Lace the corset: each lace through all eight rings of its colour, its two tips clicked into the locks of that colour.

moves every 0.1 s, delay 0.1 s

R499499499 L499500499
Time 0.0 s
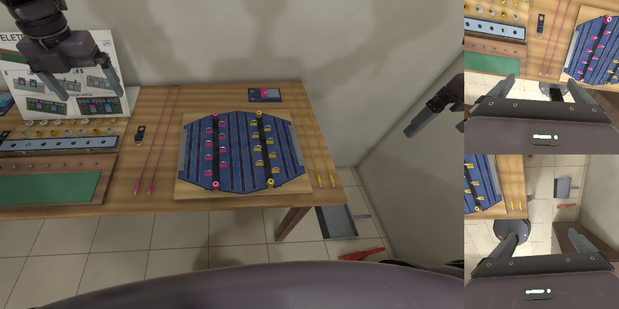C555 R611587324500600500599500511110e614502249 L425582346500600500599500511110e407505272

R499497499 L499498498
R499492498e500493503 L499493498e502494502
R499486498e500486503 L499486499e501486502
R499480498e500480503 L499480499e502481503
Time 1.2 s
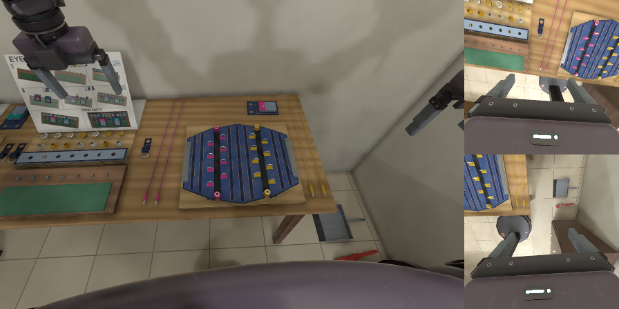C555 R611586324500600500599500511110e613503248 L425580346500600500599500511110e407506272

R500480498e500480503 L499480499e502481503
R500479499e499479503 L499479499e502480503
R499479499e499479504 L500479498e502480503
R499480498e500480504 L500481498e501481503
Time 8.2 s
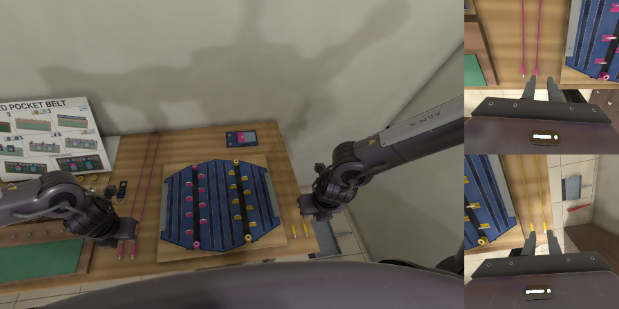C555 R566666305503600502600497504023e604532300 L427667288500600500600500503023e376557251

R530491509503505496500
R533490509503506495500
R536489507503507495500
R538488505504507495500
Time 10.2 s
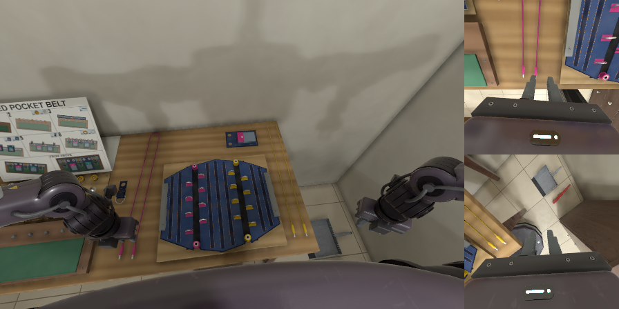C555 R601665296507600501590494457023e633547254 L427668288500600500600500503023e375558252

R467510498499497506500
R466508500498495505500
R467506501498493505500
R468504502499492504500e497522512
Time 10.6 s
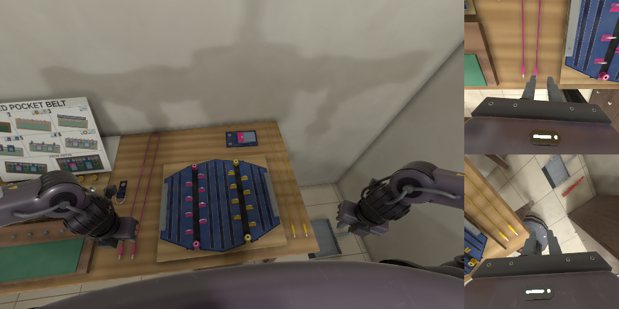C555 R587669296499600499593501463023e633558256 L427667288500600500600500503023e375557252

R469503503500492503500e495519516
R471501505500491503500e494516518
R475500504500491502500e493513518
R477499504500491501500e493511519
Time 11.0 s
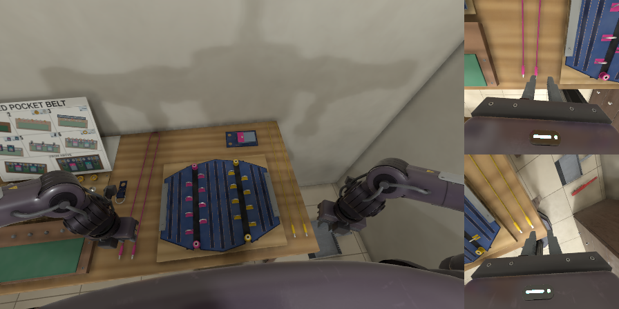C555 R575671297494600498596505474023e631563262 L427667288500600500600500503023e375557252

R480498505501490500500e492508520
R484497505501491500500e492504519
R487497505501491499500e492504518
R489497505501492498500e493504517
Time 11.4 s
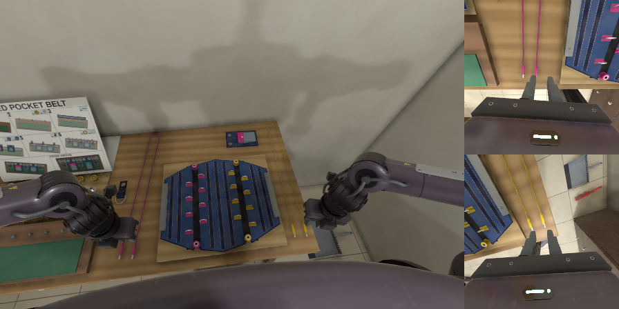C555 R566670300494600498599506488023e628566269 L427667288500600500600500503023e376557252

R491496504501493498500e493501516
R494496504501493498500e494499514
R495497504501494498500e495500512
R496498503501495498500e496499511
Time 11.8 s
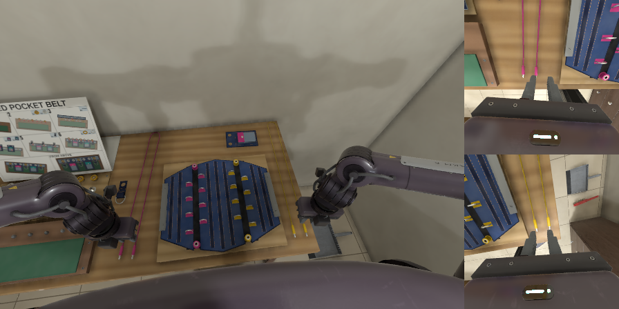C555 R563669302497600499600503500023e626567276 L427667288500600500600500503023e376557252

R498498503501496499500e495498509
R499498502501497499500
R500498501501498499500
hold
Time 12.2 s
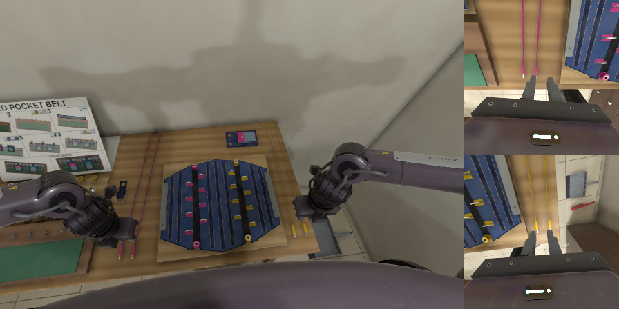C555 R561668304500600500600500506023e624566279 L427667288500600500600500503023e376557251

hold
R497509498 L498509498
R495520498499499500500 L496520497
R493527498 L494527496e502515501
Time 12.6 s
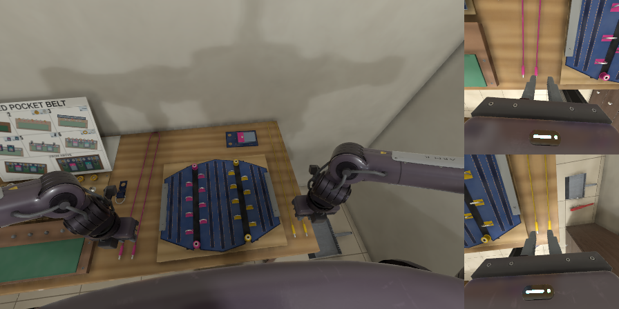C555 R560671304500600500600500507023e622569281 L426670288500600500600500503023e376559253

R492529498500499500500e489513512 L493529496501500500500e503515501
R494526497e490511510 L494526495
R495521497 L495521496
R498518497 L498518497
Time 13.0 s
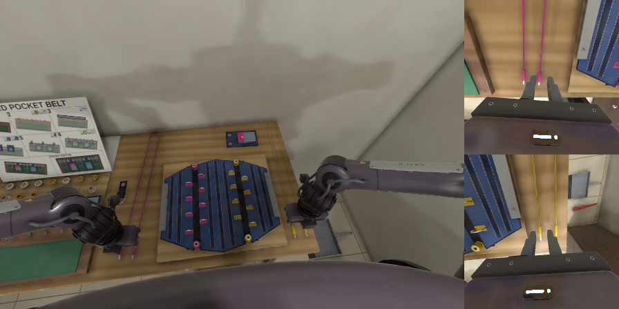C555 R558683303500600499600500509023e618574285 L424682286500600500600500503023e377564253

R500516498 L500516499
R501513500500499500500 L501513499
R500510500 L501509499
R500505499 L500505499
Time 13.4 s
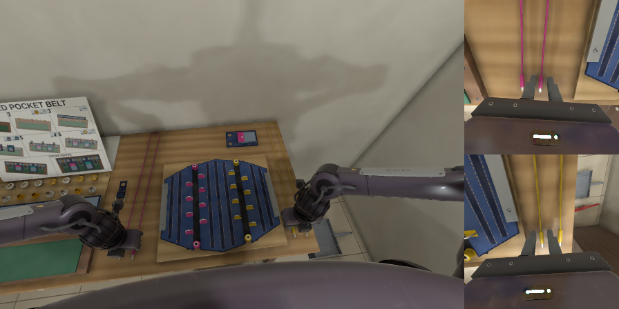C555 R557689303500600499600500510023e616577286 L423689286500600500600500503023e378567255

hold
hold
hold
R500500499500500500477 L500499499500499500477
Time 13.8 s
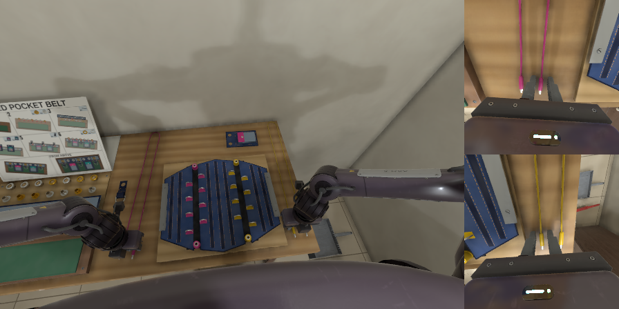C555 R557690303500600499600500510023e616577286 L423690286500600501600500503023e378567255

hold
hold
hold
hold
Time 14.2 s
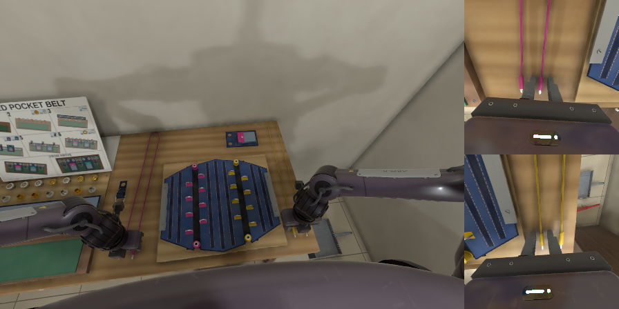C555 R557690303500600499600500510023e616577286 L423690286500600500600500504023e378567255

hold
hold
hold
R500497500 L501498500
R498486502 L502487501
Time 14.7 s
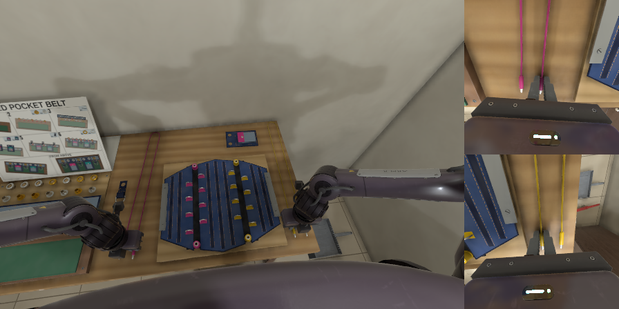C555 R557690303500600499600500510008e616577286 L423690286500600500600500504008e378567255

R496475506 L504476506
R490473520500500501500 L506473520
R485477535500499501500e486493520 L508476534500499499500e507492521
R482482544500499501500 L508482545500498499500
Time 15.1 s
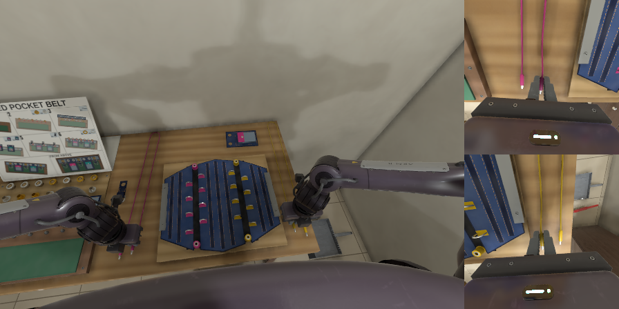C555 R555682307500600500600501510008e616574288 L425682290500600501600500504008e378564256

R482487547 L507488548500498500500
R482491547 L508492547500498500500
R481493546501499501500 L510493546500498499500
R480494545 L512494545500498499500e523500534
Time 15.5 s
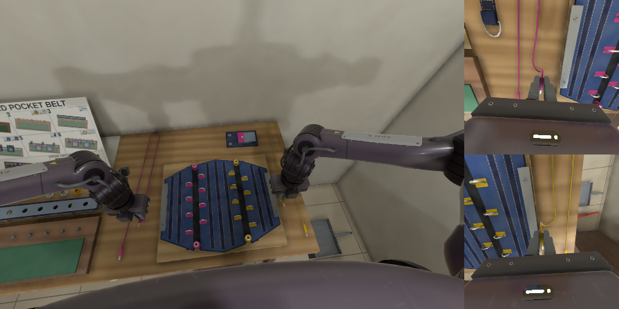C555 R547676327499600499599501510008e607574297 L428676310501600500600499507008e383563267

R479496545 L514495545501498500500
R477497545500500501500e460499524 L516496546501498500500
R476497545500499501500 L517498545
R474497544501499501500 L519498545500499499500
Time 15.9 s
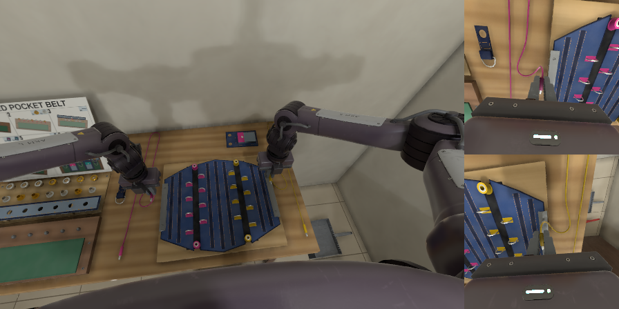C555 R537674348497600499599503511008e592574307 L434674331502600500599498510008e394564281

R471498541 L522498543501499499500
R467499535 L525498540501499500500
R462499528 L528498538501499500500e549505527
R461501518 L530498531
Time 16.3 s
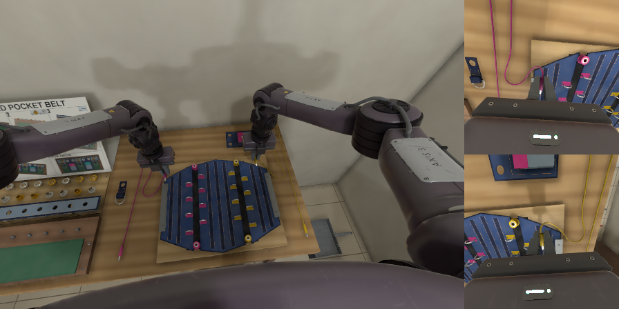C555 R522674367496600499599504512008e563575314 L445674352503600501599497512008e415567295

R461503508500500500500 L531498526
R465505498e441503489 L534501520500499500500
R472506487501500500500e472502492 L540503518
R484507481e495505496 L540505509
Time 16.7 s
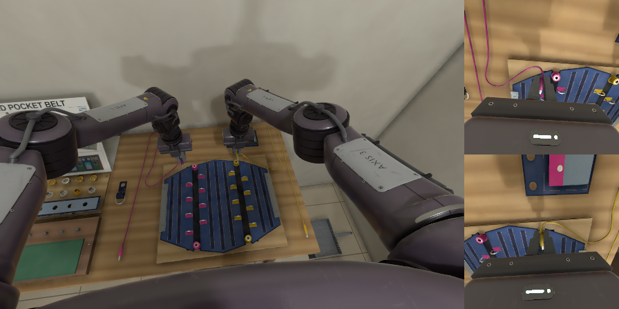C555 R507676371496600499599504512008e543575312 L458674363504600500599496512008e430569300

R493507481 L534507495
R499504486 L522509486
R500501491 L512508484
L505504488
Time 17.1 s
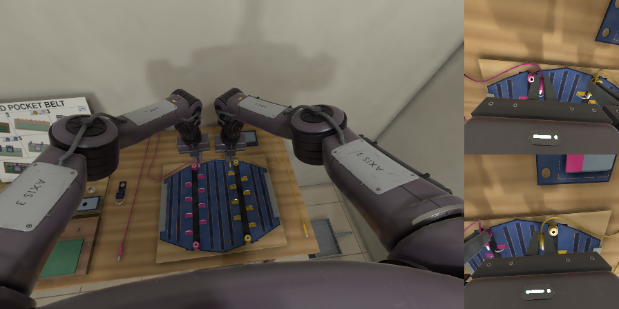C555 R501679365496600499599504512008e544577312 L471677363503600501599497513008e442573301

L500501494
R501499498
hold
hold
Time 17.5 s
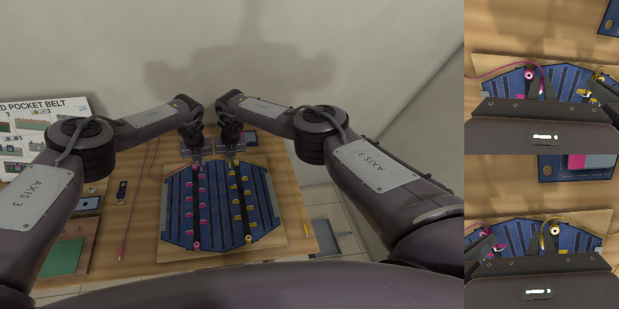C555 R501679365496600499599504512008e545577312 L473679361504600501599496513008e442574301

hold
hold
R501498495 L499498497
R502498495 L499498496
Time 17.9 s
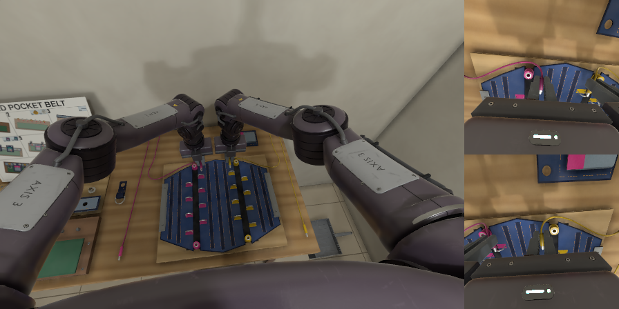C555 R501679365496600499599504512008e544577312 L473679361503600501599496513008e441574301

R502498496
hold
hold
hold
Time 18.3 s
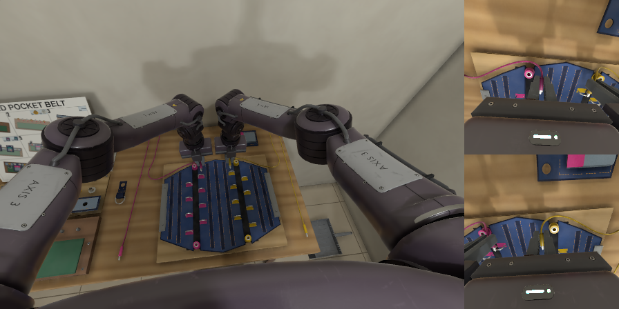C555 R501679364496600499599504512008e546577312 L473679361503600501599496513008e440574301

R502505497 L500505498
R502511498 L500512498
R502513498 L500514498
R501511497 L500511497
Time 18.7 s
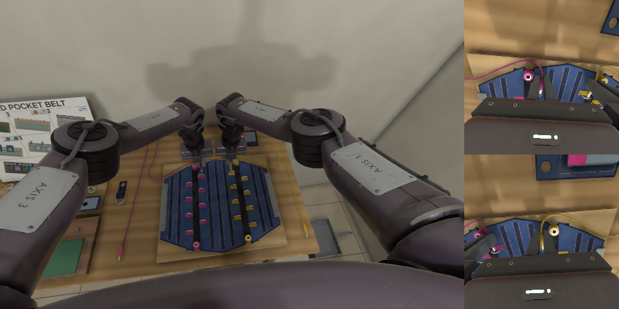C555 R501683364496600499599504512008e543579310 L473683361504600500599496513008e444577300

R502506490501500500500 L501506491
R503500483 L501501484
R506497481501500498500 L500498481500500502500
R506498481500500497500 L499498481499501503500
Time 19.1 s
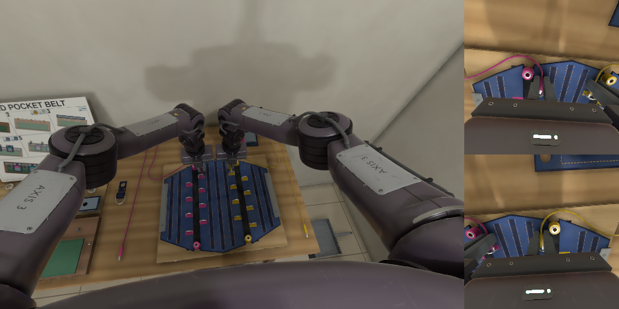C555 R502685360497600500599503512008e548580311 L473685357503600501599497513008e441578300

R503498488 L500499487
R501499495
hold
hold
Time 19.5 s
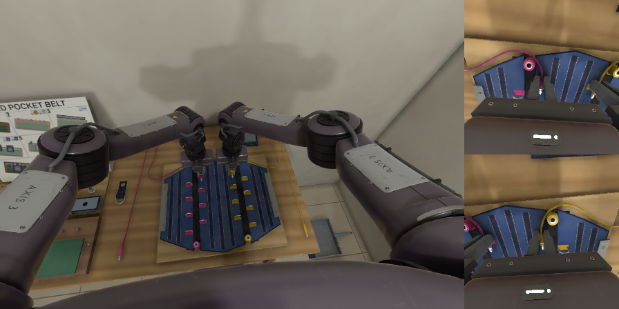C555 R503685357499600500599501512008e552580312 L473685353501600500599499512008e437577300

hold
hold
R500499498
hold
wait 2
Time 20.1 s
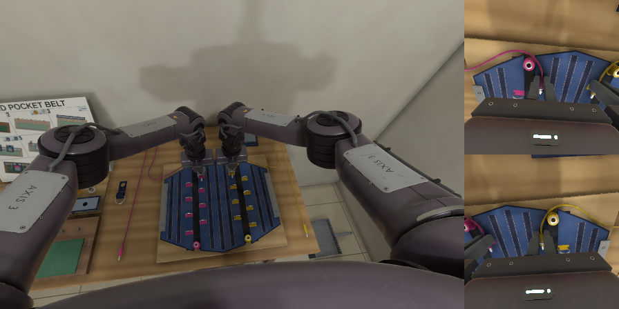C555 R503685357499600500599501513008e552580312 L473685353501600500599499512008e437577300

R500499498500500500526 L500499498500500500526
hold
hold
hold
R501499498
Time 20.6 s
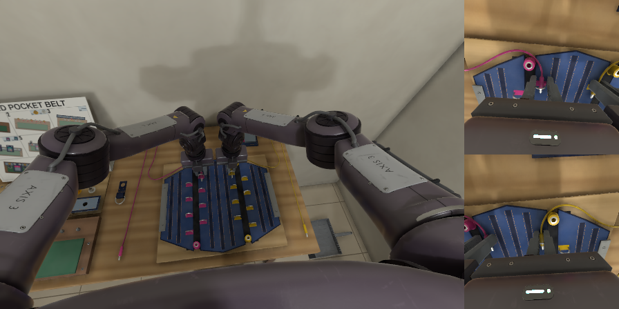C555 R503685357499600500599501513014e552580312 L473685353501600500599499512029e437577300

hold
R501499499
hold
R502500491 L500500492
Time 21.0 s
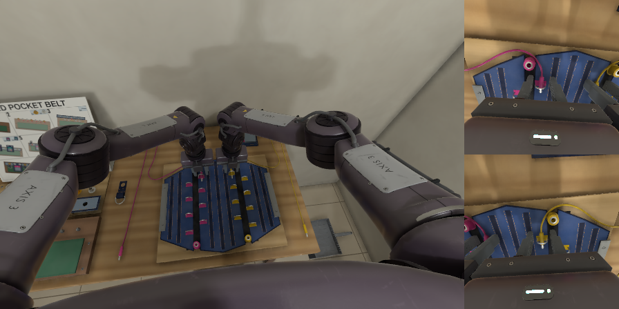C555 R503685357499600500599501513034e552581312 L473685353501600500599499512034e437577300

R503501479501500499500 L502501479500500501500e491499499
R504501477 L502501477e489498498
R502500487 L501500487
hold
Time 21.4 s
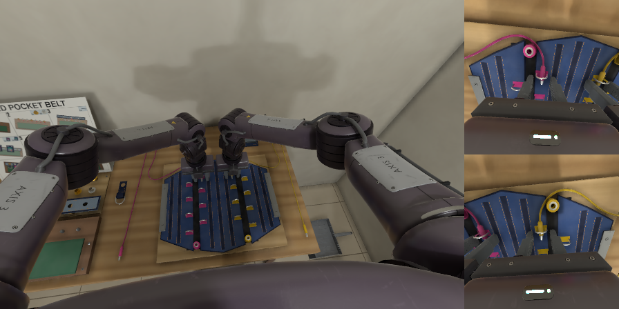C555 R504686350500600501599500513034e557581312 L474686347500600500599500512034e433577299

hold
R500500499
hold
R501499498500500500466 L500498498501500500466
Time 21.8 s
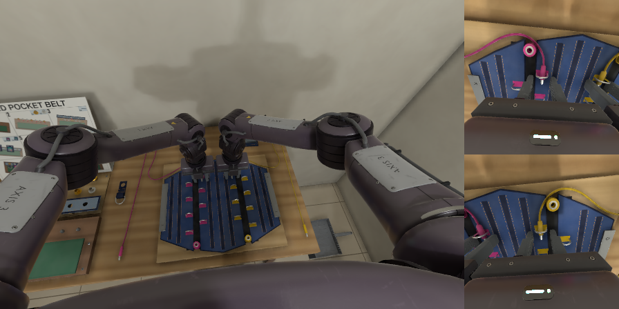C555 R504686350500600501599500513034e558581312 L474686347500600500599500512034e433577299

L500498498
hold
hold
hold
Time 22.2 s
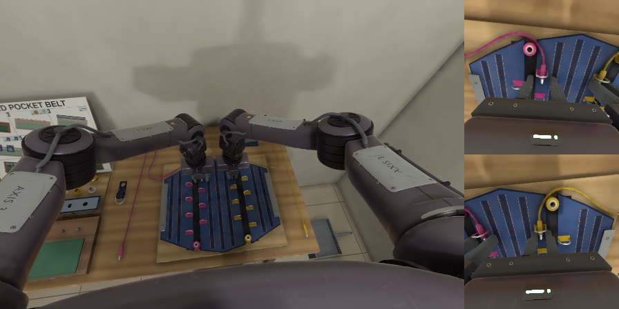C555 R504686350500600500599500512009e558581312 L474686347500600501599500512022e432577299

hold
hold
hold
R500499496 L500499496
R502499485 L502499484
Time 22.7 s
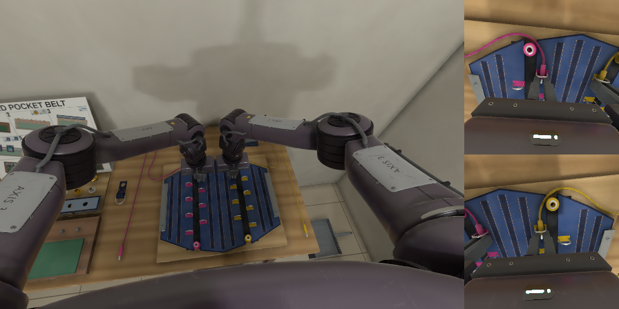C555 R504686350500600501599500512008e558581312 L474686347500600500599500512008e432577299

R504498474 L503499473
R503498479 L503499478
hold
hold
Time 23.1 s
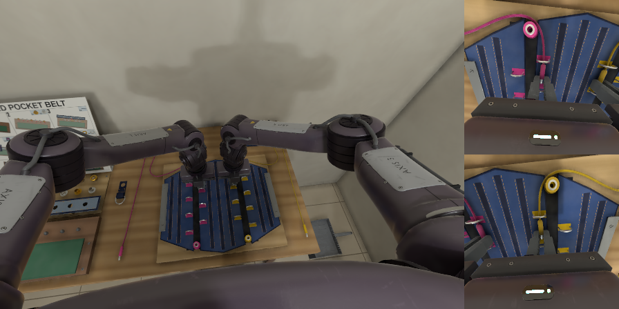C555 R505686343500600501599500512008e563582312 L475685339500600501599500512008e427577298

hold
hold
hold
R500499499 L500500499
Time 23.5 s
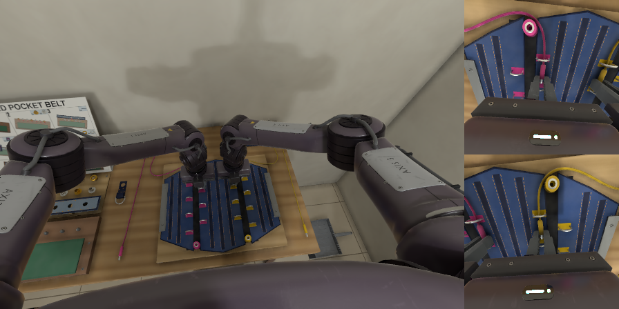C555 R505686343500600500599500512008e563582311 L475686339500600500599500512008e427577297

hold
hold
R500500500500500500510 L500500500500500500510
hold
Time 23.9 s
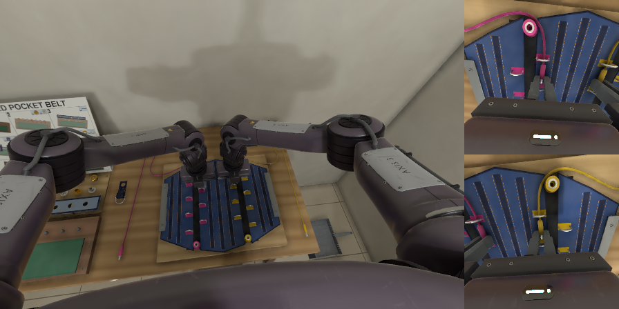C555 R505686343500600501599500512008e563582312 L475686339500600501599500512008e427577298

hold
hold
hold
hold
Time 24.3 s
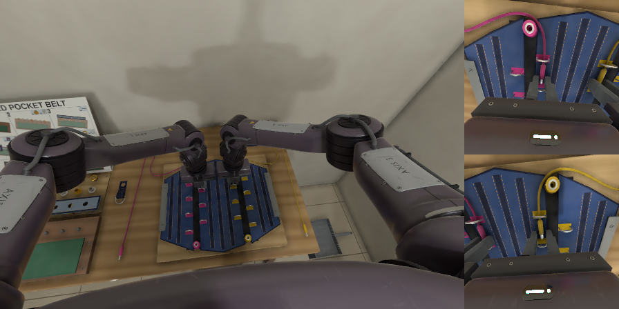C555 R505686344500600500599500513018e562582312 L475686340500600500599500512018e427577298

R501499500 L500499500
R499499510 L498499511
R498499520 L497499521
R498499516 L498499516
